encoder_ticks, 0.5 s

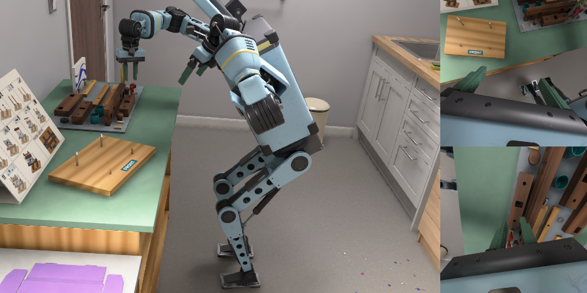R joints 140 22 -100 85 -72 90 -51, 551 -92 151, 0 -1 -100, 93 38 0, 28. L joints 154 87 -64 136 123 -99 29, 309 321 305, 44 -25 -86, -51 -86 0, 110. Torso joints 343. Base. Camera 365 1735 765, -11 -89 -45, -99 8 8
3646,2294,914,3014,1223,3067,1473,28,3805,3041,1317,3593,3449,918,2373,110,343,0,0,2048

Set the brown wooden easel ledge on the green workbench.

3608,2179,891,2809,1216,3054,1625,28,3805,3041,1317,3593,3449,917,2374,110,343,0,0,2048
